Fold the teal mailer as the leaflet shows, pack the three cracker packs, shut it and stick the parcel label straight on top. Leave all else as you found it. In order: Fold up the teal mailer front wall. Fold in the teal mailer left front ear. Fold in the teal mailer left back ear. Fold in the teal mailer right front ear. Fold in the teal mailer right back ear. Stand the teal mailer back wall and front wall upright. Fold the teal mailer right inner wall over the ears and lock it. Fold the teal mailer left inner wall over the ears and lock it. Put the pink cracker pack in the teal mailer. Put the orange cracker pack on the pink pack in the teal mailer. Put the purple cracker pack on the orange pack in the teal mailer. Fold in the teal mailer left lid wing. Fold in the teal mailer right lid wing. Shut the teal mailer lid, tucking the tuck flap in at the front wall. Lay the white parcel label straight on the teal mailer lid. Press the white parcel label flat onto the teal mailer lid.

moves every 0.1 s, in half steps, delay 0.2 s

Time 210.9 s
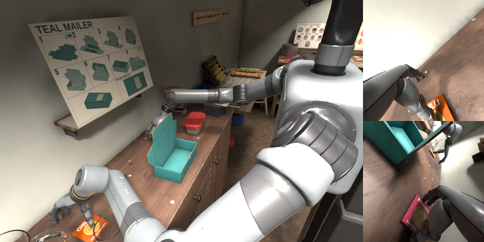C529 R461650482470594517451500413080t517498624i528594625m506595624r483595621e568592473 L408649359494599484595500467096t517511622i529396624m506395625r482395621e496591293

R502502501t500509501i500496501m500498500 L497500535504504499500
Rt500508500m500501500 L497500535505504497500
R500502500t501508500m500499500r500498500 L498500533
Ri500494500m500498500 L501496530504502499500
Rt501509500i499493500m500496500 L508482515507504498500
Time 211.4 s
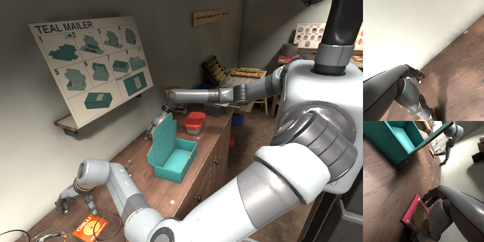C529 R461650482470594517451500413074t516502624i528594625m506591624r484588621e569592473 L408649369495599488593500464096t517511622i529396624m506395625r482395621e494592299

Rt501510501i499492501m500495500r500499500 L519470500509506497500
R500500500503500499500t501512501i499491501m500495500r500498500 L535472488509506497500
Rt501513501i499490501m500495500 L551480485509506497500
R500502500t501515500 L555488486508506494500
L548492488506504495500
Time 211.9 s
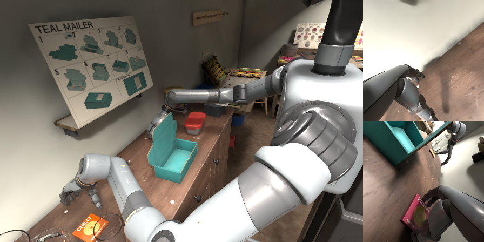C529 R461650482470594517451500413073t517502624i528593625m506590624r484586621e569592473 L412644372497600495592501460096t517511622i529396624m506395625r482395621e495592296

L527496494503502497500
L507500498
hold
Ri499489500
hold
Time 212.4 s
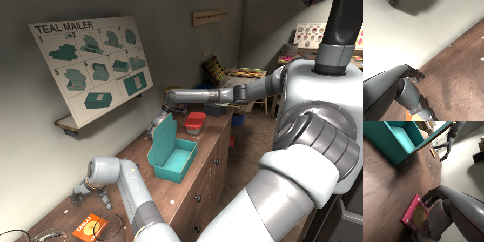C529 R461650482470594518451501413070t516504624i528593625m506589624r484585621e569592473 L422642370499600500590500457096t517511622i529396624m506395625r482395621e499592287

hold
hold
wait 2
R500494500 L485504489495496503500e494492500
R500484500 L468510475492492504500
R499480502t502512499i499491500m500495500r500497500 L457512463490490505500
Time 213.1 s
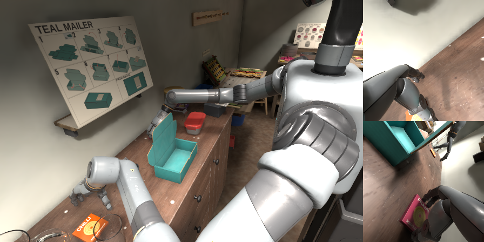C529 R461650482470594518451501413070t516504624i528592625m506588624r484585621e569592473 L422642370500600500590500457096t517511622i529396624m506395625r482395621e499592287

R499476502t501508500i500494500m500497500e503486509 L456512461488490505500
R500476500t499495500i500503500m500501500r500502500 L457510463488490505500
R501476498t499490500i501506500 L463510470488490505500
Ri500503500 L481514481
R499496502t500495500 L494518492
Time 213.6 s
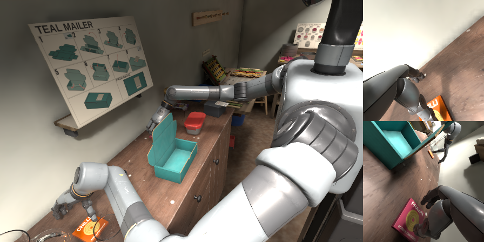C529 R461644482470594518451501413054t517514624i527585625m506585624r484584621e570590475 L410646360496599489594500466096t517511622i529396624m506395625r482395621e497590290

L501520498
L500520500
hold
L502504501t500499501
hold
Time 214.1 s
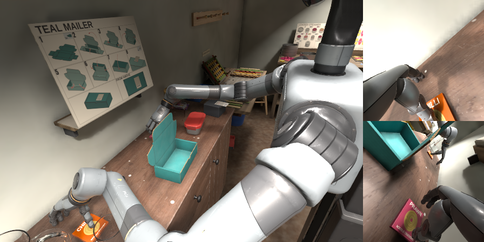C529 R461643482470594518451501413063t517507624i527586625m506586624r484586621e570589475 L408650359496599487594500467096t517512622i529396624m506395625r482395621e497592292

hold
R500500500499500497500t500498500i500502500m500502500r500502500 L501506498503500503500t501498501
R502502501497498497500t500497500m500503500r500503500 L501508498505500504500
R502504501497498497500t500496500i500504500m500504500r500504500 L501508498505500504500
R502504501495498494500t500498500i500502500 L500510500505500504500t502496501
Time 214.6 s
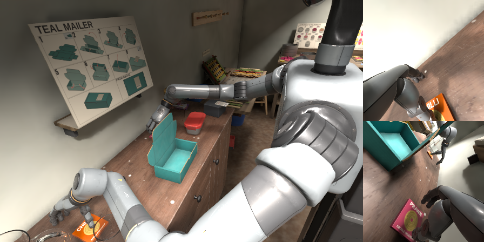C529 R461643482471594517451500413064t516506624i527587625m506587624r484587621e569589475 L408650359495599488594501467096t516513622i529396624m506395625r482395621e497592292

R504504501495498494500t500496500i500504500m500504500r500504500 L499512510505502504500
R504504501495498494500t500497500 L500512521504502501500
R501506503495500494500t500495500i500505500m500505500r500505500 L499510529504502501500t504493502
R503506505497500495500t500497500i500502500m500502500r500502500 L498510533504502501500t506492503
R503506503497498495500t500495500i500505500m500505500r500505500 L498510533504502501500t507491503
